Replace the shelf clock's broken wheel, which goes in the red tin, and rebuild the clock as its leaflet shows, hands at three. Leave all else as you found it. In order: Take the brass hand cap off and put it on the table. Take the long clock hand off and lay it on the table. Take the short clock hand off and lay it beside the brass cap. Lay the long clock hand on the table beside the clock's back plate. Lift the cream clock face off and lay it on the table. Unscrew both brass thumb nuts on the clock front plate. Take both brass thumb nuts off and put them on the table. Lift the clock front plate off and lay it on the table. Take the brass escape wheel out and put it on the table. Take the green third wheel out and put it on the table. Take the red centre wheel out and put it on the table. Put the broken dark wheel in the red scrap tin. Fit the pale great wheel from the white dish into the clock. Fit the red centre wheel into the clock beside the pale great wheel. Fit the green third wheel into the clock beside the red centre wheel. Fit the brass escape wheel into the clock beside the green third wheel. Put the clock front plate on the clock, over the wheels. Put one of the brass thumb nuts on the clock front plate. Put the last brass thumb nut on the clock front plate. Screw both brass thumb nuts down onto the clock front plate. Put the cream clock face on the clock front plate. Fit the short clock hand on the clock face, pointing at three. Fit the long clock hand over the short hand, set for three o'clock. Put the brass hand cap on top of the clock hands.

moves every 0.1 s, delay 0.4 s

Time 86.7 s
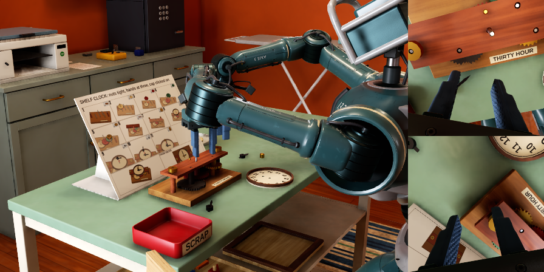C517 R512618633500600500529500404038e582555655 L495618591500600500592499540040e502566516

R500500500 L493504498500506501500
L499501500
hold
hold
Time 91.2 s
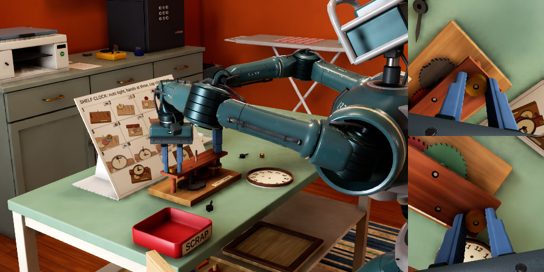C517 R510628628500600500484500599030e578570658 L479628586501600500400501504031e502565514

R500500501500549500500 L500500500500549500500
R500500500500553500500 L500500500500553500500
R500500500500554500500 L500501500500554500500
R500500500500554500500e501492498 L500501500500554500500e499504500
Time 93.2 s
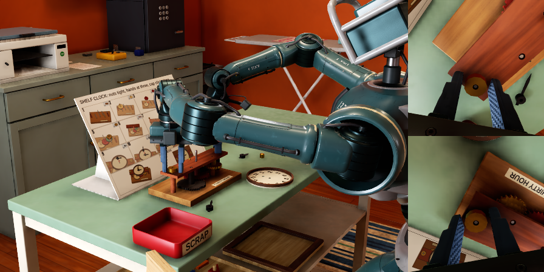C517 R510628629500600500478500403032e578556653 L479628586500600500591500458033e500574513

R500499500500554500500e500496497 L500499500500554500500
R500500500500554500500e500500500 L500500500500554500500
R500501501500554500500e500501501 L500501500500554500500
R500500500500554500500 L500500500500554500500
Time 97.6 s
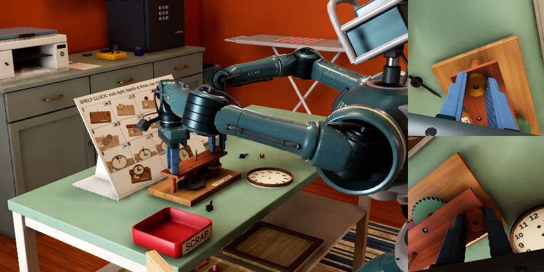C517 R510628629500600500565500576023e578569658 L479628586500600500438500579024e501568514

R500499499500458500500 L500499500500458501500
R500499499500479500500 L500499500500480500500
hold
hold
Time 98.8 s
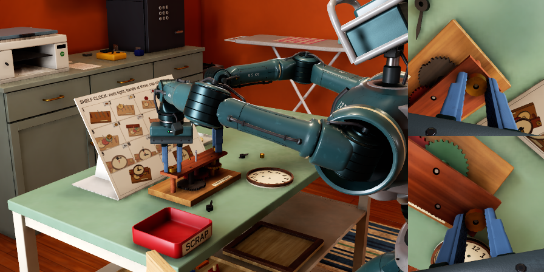C517 R510628629500600501480500598023e578573659 L479628586500600500400500501024e502565515

hold
R500501501501513500500 L500500500500512500500
R500500501501534500500e501494499 L500500500500534500500
R500500500500549500500 L500500500500549500500
R500500500500554500500 L501500500500553500500e499503499
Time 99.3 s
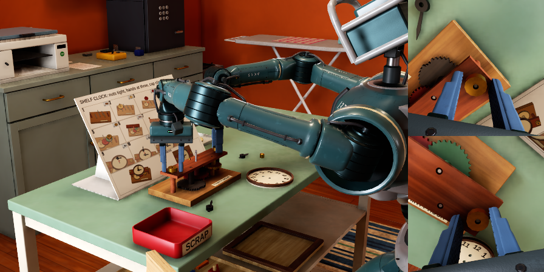C517 R510627628500600500480500598033e578573659 L479628586500600500400500501034e502565514

R500500500500554500500 L501501500500554500500
R500500500500554500500 L500500500500554500500
R500500500500554500500e500493498 L500500500500554500500
R500500500500554500500 L500500500500554500500
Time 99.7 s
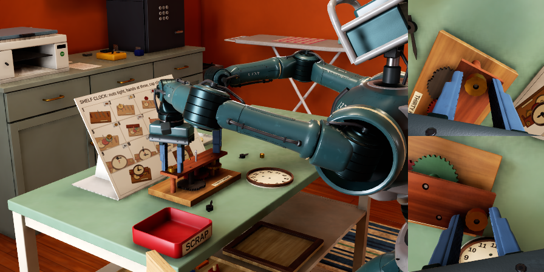C517 R510628629500600500544500590033e578570658 L479628585500600500420500560034e501567514

R500500500500554500500 L500500500499554500500e500502501
R500500500500554500500 L500500500499554500500
R500500500500554500500 L500500501500554499500
R500500500500554500500e501491498 L500500500500554499500e499504500
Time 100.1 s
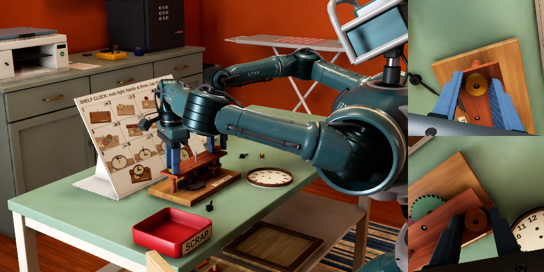C517 R510628628500600500596500529033e578568658 L479628585500600500490500600034e500570513

R500500500500554500500 L500500500500554500500
R500499500500553500500 L500500500500554500500
R500500500500553500500 L500501500500554500500e500502499
R500500500500554500500 L499500500500554500500
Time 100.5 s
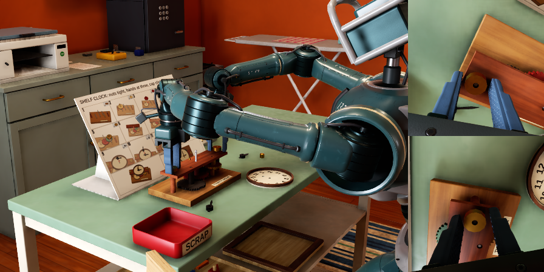C517 R510628629500600500586500449033e578565657 L479628586500600500566500575034e500571514

R501500500500554500500e500490496 L500499500500554500500
R500500500500554500500 L500500500500554500500
R500500500501554500500 L500501500500554500500
R500500500500554500500 L500500500500553500500e500501500
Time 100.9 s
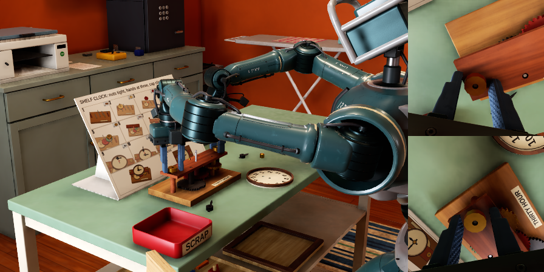C517 R510628628500600500532500405033e579563656 L479628586500600500599500512034e500573513

R500500501500554500500 L500500500500553500500
R500500500500554500500 L501500500500554500500
R500500500500554500500 L500500500500554500500
R501500500500554499500e499488492 L500500500500554500500e500501500
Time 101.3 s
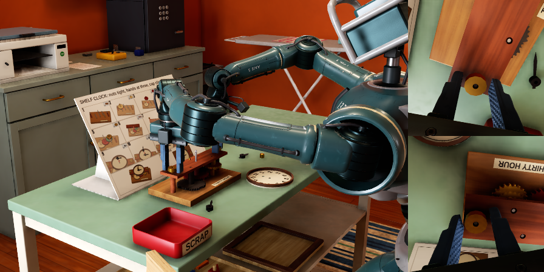C517 R510628628500600500452500412033e579559654 L479628586500600500576500436034e500574513

R500500500500554499500 L500500500500554500500
R500499500500554500500 L500500500500554500500
R500500501500554500500 L500500500500554500500e500500499
R500500501501554500500 L500500500500554500500
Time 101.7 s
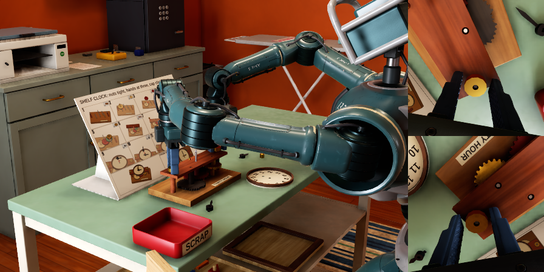C517 R510628628500600500401500485033e579555652 L479628586500600500495500400034e499576513

R500500500501541500500 L500500500500542500500
R500500499500519500500 L500501500500520500500
R500500500500505500500 L500500500
hold
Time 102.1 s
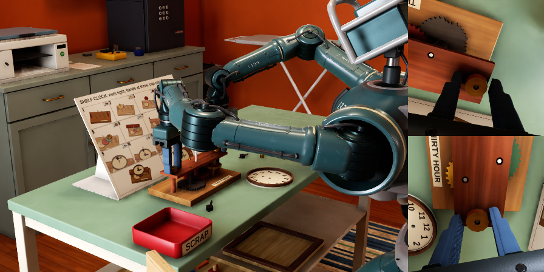C517 R510628629500600500416500554033e578550648 L479628586500600500430500428034e499576513

R500500500500500500466 L500500500500500500466
hold
hold
hold
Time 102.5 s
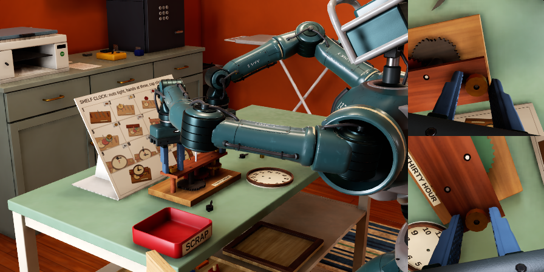C517 R510628629500600501434500575033e578549647 L479628586500600500413500451034e499577513

hold
hold
R500500499499487500500 L500500500500487500500
R500500499499465500500 L500500500500465500500
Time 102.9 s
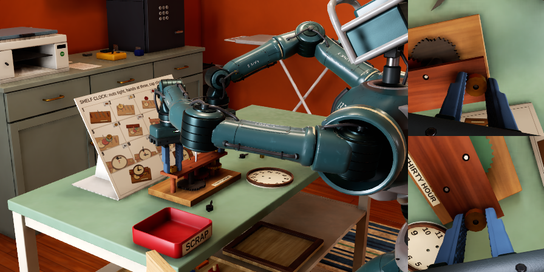C517 R510628629500600501434499576024e578549647 L479628585500600500413500451024e499577513

R500500499499451500500 L500500500500451500500e501495499
R501500499500446500500 L500500500500447500500
R501500499500445500500 L500500500500446500500
R500500499500445499500 L500500500500446500500
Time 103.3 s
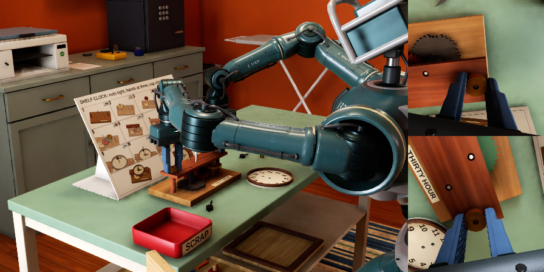C517 R510628629500600500413500549024e578551649 L479628585500600500435500424024e499577513

R500500499499445499500e500508505 L500500500500446500500e500496500
R500500499499445500500 L500500500500446500500
R500500499500446500500 L500500500500446501500
R500499499500446500500 L500500499500446501500e501495498
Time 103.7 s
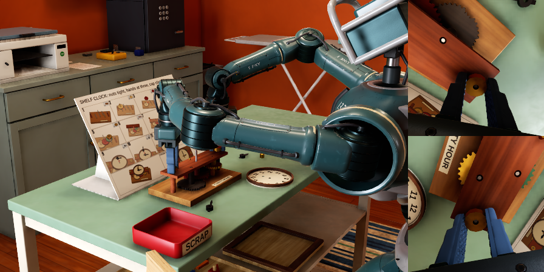C517 R510628629500600501402500479024e579555652 L479628586500600500501500400024e499576513

R501499499500445500500 L500500499500446500500
R501499499500446500500 L500500499500446500500
R500499500500446500500 L500500499500446500500e500497501
R500499500500446500500 L500500499500446500500
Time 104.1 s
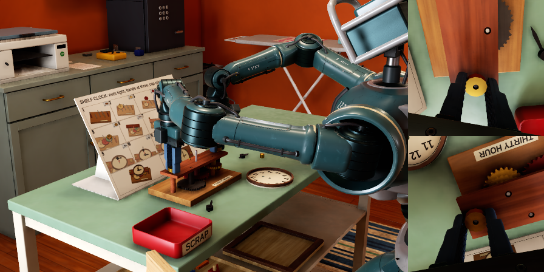C517 R510628629500600500459500409024e579559654 L479628586500600500580500440024e500574513

R500499500500446500500 L500500499500446500500
R500499500500446500500e500505502 L500500499500446500500e501494500
R500499501500446500500 L500500499500445500500
R500499501500446500500 L500500499500446500500
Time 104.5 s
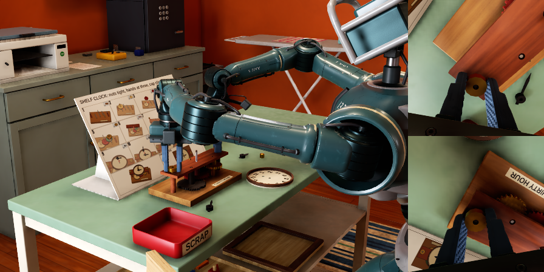C517 R510628628500600500529500404024e579563656 L479628586500600500600500508024e500573514

R500499501500445500500 L500500499500446500500e501495500
R500499500500445500500 L500500499499446500500
R500499500500446500500e500503501 L500500499499446500500
R500499500500446500500 L500500499500446500500
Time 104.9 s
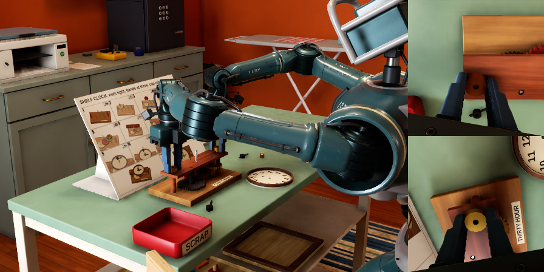C517 R510628628500600500590500456024e579566657 L479628586500600500562500579024e500571513

R499499500500446500500 L500500500500446501500e502492501
R499499500500446500500 L500500500500446501500
R500499500500445500500 L500500500500446500500
R500499499500445500500 L500499500500446500500
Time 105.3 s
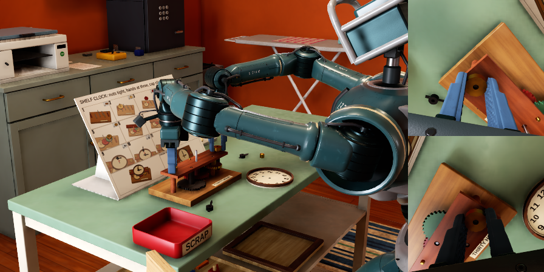C517 R510627628500600500593500537024e579568658 L479628586500600500484500599024e500570514

R499499499500446500500e499502500 L500499500500446500500e502493502
R499499499500446500500 L500499500500446500500
R499499499500458500500 L500499500500458500500
R500499498500479500500 L500500500500480500500
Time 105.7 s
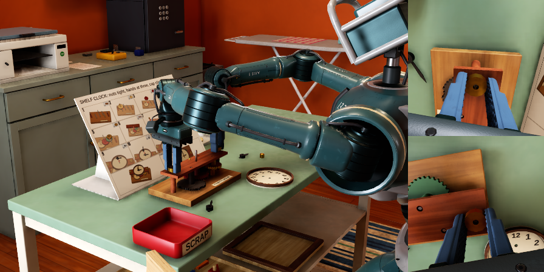C517 R510627629500600500535500594024e578571659 L479628586500600500417500556024e501567514

L500500500500495500500
hold
hold
hold
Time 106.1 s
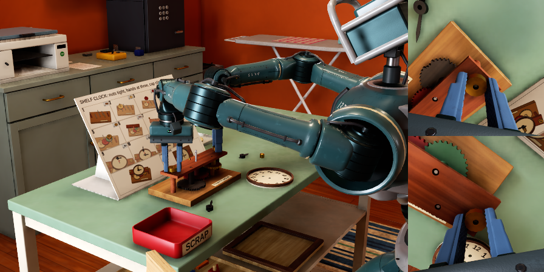C517 R510627629500600500478500597024e578572659 L479628585500600500400500501024e502565514

R500499498500500500510 L500500500500500500510
R500499498500500500509 L500500500500500500509
hold
R500501500500501500500 L500500500
R500501500500504500500 L500500500500504500500
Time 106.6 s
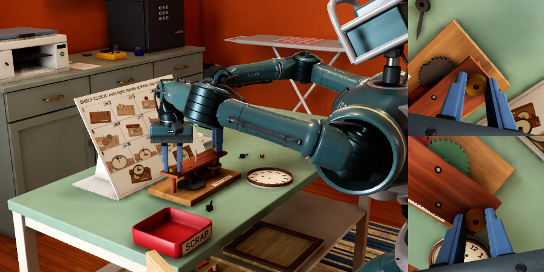C517 R510627629500600500477500597028e578572659 L479628585500600500400500500030e502565514

R500500500500523500500 L500500500500523500500
R500500500500544500500 L500500500500543500500e499503500
R500500500500552500500 L500500500500552500500
R500500501500553500500e501493499 L500500500500554500500
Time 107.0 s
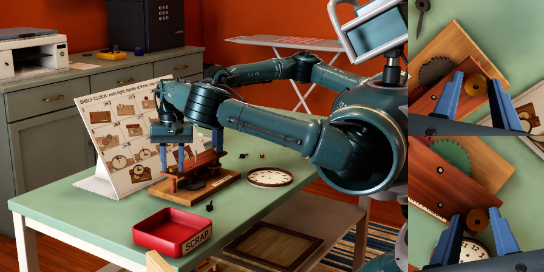C517 R510627628500600500484500599033e578572659 L479628586500600500400500507033e502565514

R500500500500554500500 L500500500500554499500
R500500500500554500500 L500500500500554500500e499504500
R500500500500554500500 L500500500500554500500
R500500500500554500500 L500500500500554500500
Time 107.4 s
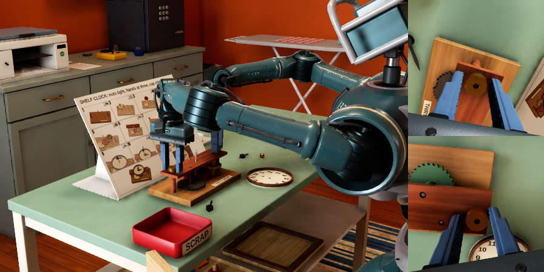C517 R510627629500600500549500587033e578570658 L479628585500600500427500568033e501568514

R500500500500554500500e501492498 L500500500500554500500e499503500
R500500500500554500500 L500500500500554500500
R501499500500554500500 L501500500500554500500
R500500500500554500500 L500501500499554500500e499505501
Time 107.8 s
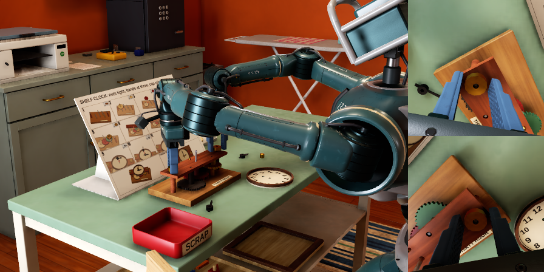C517 R510627629500600500597500523033e578569658 L479628586500600500500500600033e500570513

R500500500500554500500 L500500500499554500500
R500500500500554500500 L500499500500553500500e500501499
R500501500500554500500e501491497 L500500500500554500500
R500500500500554500500 L500500500500554500500
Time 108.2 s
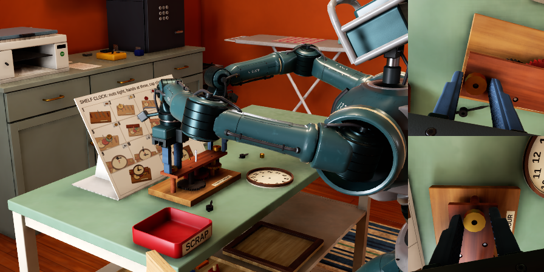C517 R510627629500600500583500444033e578565657 L479628585500600500574500568033e500572513

R500499500500554500500 L500500500500554500500
R500500500500554500500 L500501500500554500500
R500500500500554500500 L500500500500554500500e500501500
R501500500500554500500e500490495 L500500500500554500500
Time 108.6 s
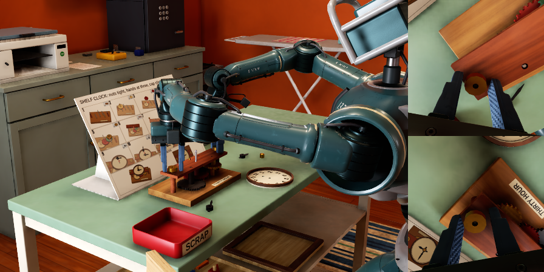C517 R510627629500600500505500400033e579562656 L479628586500600500598500482033e500573513

R500500500500554500500 L500500500500554500500
R500500500500554499500 L500500500500554500500
R500500501500554499500 L500500500500554500500
R500500501501554500500 L500500500500554500500e500500500
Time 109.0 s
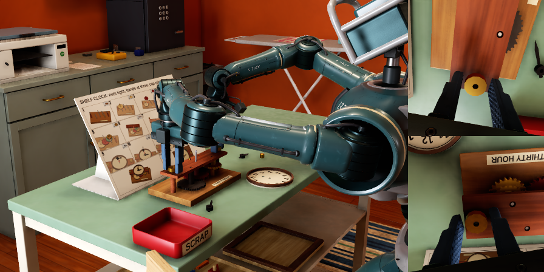C517 R510627628500600500430500429033e579559654 L479628586500600500554500416033e499574513

R500500500501554500500 L500500500500554500500
R500500500500553500500e499488491 L500500500500554500500
R500500500500554500500 L500500500500554500500
R500499500500550500500 L500500500500550500500
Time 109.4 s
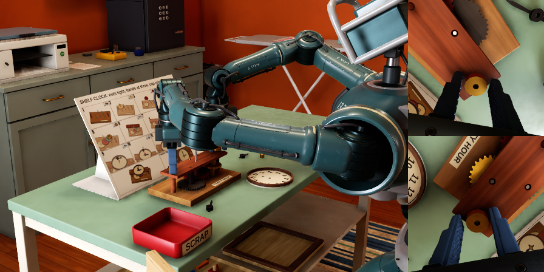C517 R510627629500600500400500503033e579555652 L479628585500600500475500403033e499576513

R500500500500531500500 L500500500500531500500
R500500500500511500500
R500500500
R500500500500499500467 L500500500500500500467
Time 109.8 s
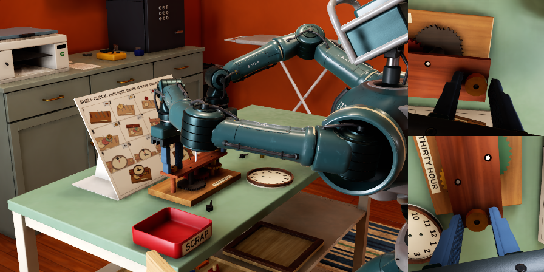C517 R510627629500600500425500566033e578550648 L479628585500600500418500442033e499577513

hold
R500500500500500500500
hold
R501500500500496500500 L500500500500496500500e500496502
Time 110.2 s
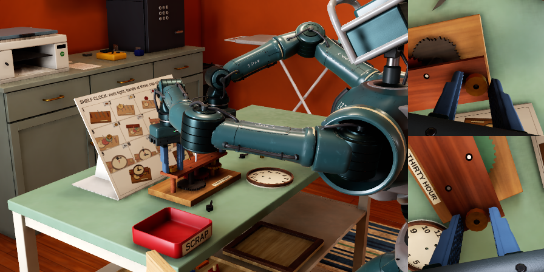C517 R510627629500600500432500573026e578550648 L479628585500600500413500450029e499578513

R501500499500477500500 L500500500500477500500e501494500
R501500499500457500500 L500500500500457500500
R500500499500448500500 L500500500500448500500
R500500499500445500500 L500500500500446500500
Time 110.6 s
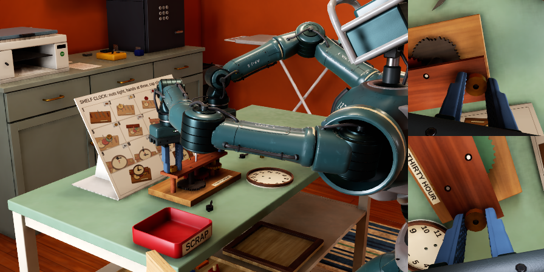C517 R510627629500600500427500568024e578550648 L479628585500600500417500444025e499577513

R500500499500445500500 L500500500500446500500e500496502
R500500499500445500500 L500500500500446500500
R500500499500445500500 L500500500500446500500
R501500499500445499500 L500500500500446500500e501495500
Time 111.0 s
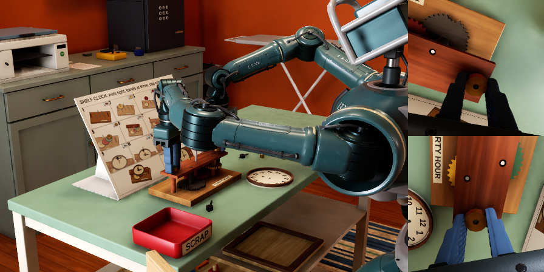C517 R510627629500600500400500508024e579554651 L479628586500600500470500404025e499577513

R501500499500445499500e501507504 L500500500500446500500
R501500499500445500500 L500500500499446500500
R501500499500446500500 L500500500499446500500
R501500499500446499500 L500500499500446500500
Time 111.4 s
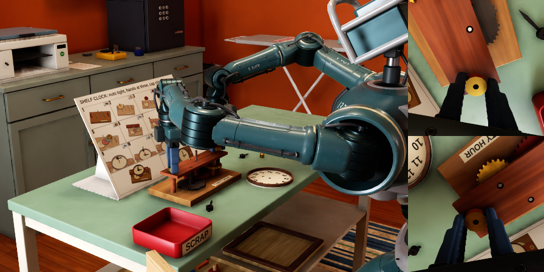C517 R510627629500600500434500425024e579558654 L479628586500600500559500419025e499575513

R501500500500445499500 L500500499500446500500e501495499
R501500500500445500500 L500500499500446500500
R501500500500446500500e500504502 L500500500500446500500
R500500500500446500500 L500500499499446500500
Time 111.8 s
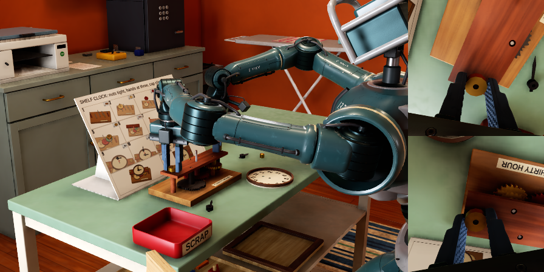C517 R510627628500600500510500400024e579562656 L479628586500600500599500488025e500574513

R500500500500446500500 L500500499500446500500
R500500501500446500500 L500500499500446500500e501495500
R500499501500446500500 L500500500499446500500
R500499501500446500500 L500500500499446500500
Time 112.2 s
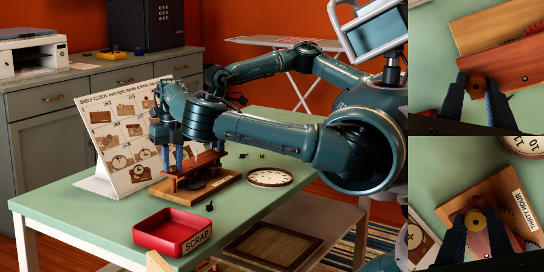C517 R510627628500600500574500432024e579565657 L479628586500600500583500556025e500572513

R499499501500446500500 L500500499500446500500e501494500
R499499500500446500500 L500500499500446500500
R500499500500446500500e500503501 L500500500500446500500
R500499500500446500500 L500500500500446500500
